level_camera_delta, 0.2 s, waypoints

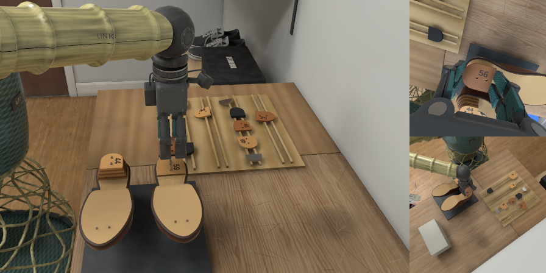R -54 485 669, 0 100 0, 15 0 -99, 59. Base. Camera 655, 2 58 82, 100 -3 0

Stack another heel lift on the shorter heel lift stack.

R498505495500500500490 B500500500
